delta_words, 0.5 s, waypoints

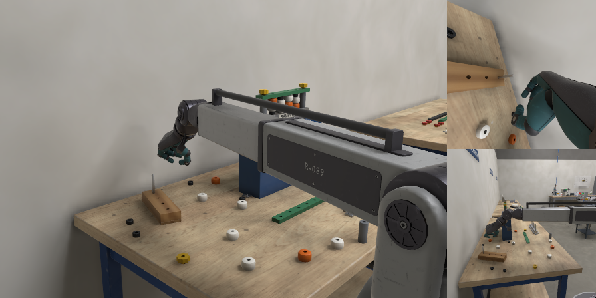R -137 397 1251, 23 86 45, -90 0 44, 4, tips 17 31 104, 18 65 105, 6 36 87, -9 32 78, -18 32 70. Base. Camera 526, 0 27 96, 100 0 0

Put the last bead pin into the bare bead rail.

R left 75 down 11 away 14 tipaway 5 ccw 2 tipright 2 close 1t500500500i501500500m500500500r500500499l500500500
